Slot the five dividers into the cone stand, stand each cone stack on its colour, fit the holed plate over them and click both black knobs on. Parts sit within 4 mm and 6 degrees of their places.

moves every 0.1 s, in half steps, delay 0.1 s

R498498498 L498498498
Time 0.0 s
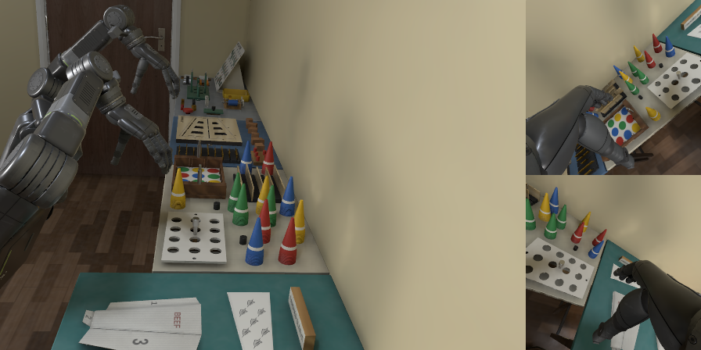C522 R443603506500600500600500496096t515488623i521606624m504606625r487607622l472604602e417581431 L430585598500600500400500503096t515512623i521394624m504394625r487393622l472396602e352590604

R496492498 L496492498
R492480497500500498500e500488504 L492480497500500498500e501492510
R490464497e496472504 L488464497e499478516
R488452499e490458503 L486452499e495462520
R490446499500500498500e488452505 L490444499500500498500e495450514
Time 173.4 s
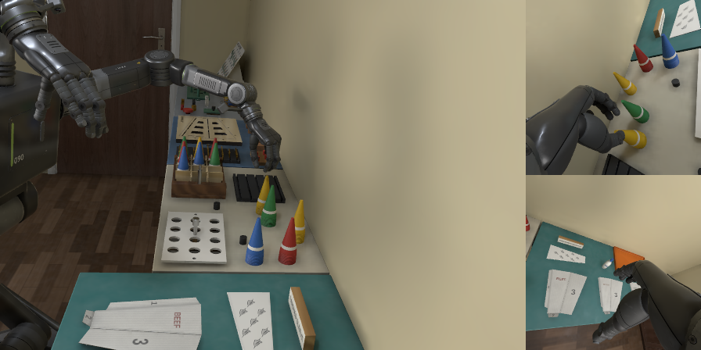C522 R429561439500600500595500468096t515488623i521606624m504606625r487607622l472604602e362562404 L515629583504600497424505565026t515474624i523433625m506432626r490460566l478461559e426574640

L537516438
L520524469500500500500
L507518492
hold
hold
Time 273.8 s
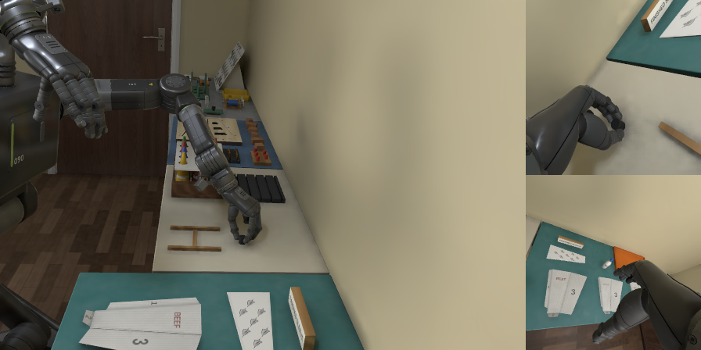C522 R429561439500600500595500468096t515488623i521606624m504606625r487607622l472604602e361562404 L504664540505600499406505534015t515471625i524442626m507441626r490459566l479461559e443588614

Lt502483495i498508497m499504497r500500497l500500497
Lt502486496i499507498l501500497
Lr500500497
Lr500500497l501499498
Li498508497l500500498
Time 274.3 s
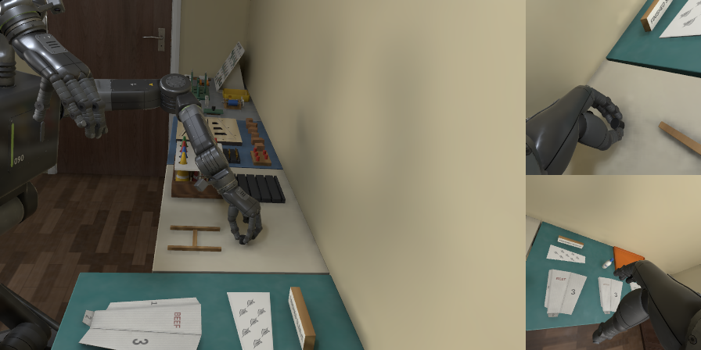C522 R429561439500600500595500468096t515488623i521606624m504606625r487607622l472604602e361562404 L504664540505600499406505534012t515468624i525442626m506441625r490460562l479460556e443588614

Lr500500497l500500498
Ll500500498
L498494504r500500497l500499498
L495486510l500499498
L484474527t502487496r500499498l500499498e488480529
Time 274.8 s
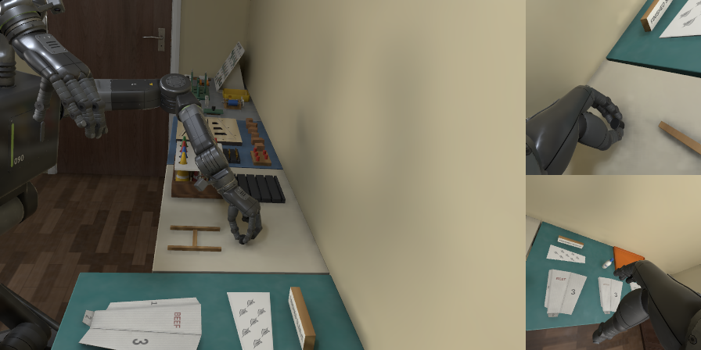C522 R429561439500600500595500468096t515488623i521606624m504606625r487607622l472604602e361562404 L504664541505600499406505535012t515469624i524442626m506441625r490460558l479460553e443587615

L470466550m500505498e478474551
L459460573t502486496i498508497l500499499e464470576
L450456589i498509497r499499499e451472591
L445452596t502485496m500506498e441476596
L443448596t502484495i498510497r499499499e431480597
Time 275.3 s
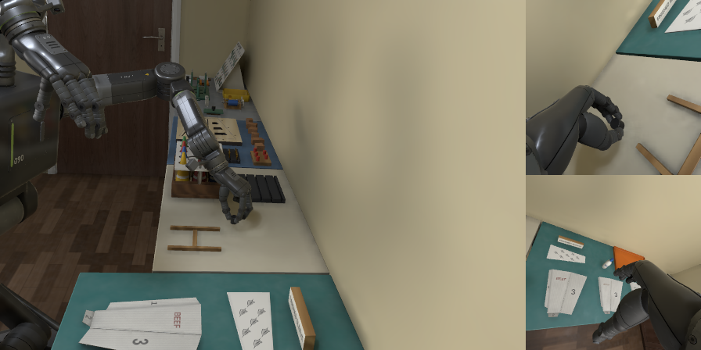C522 R429561439500600500595500468096t515488623i521606624m504606625r487607622l472604602e361562404 L495655555505600499406505534012t515468624i524442626m506441625r490459557l478458551e436582628

L443450596r500498499e423486595
L443450598e413494594
Re496498500 L443450598m500507497e405500587
L441448598e398512583
L441450596e394524575
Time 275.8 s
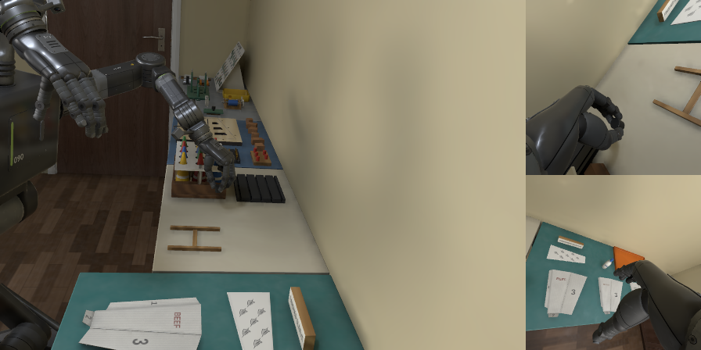C522 R429561439500600500595500468096t515488623i521606624m504606625r487607622l472604602e361561404 L482643579505600498406506534011t515468624i524442626m506441625r490457556l478458551e416579651

L443448596e391534564
L445450596
L445454594
L456470577
L472496548
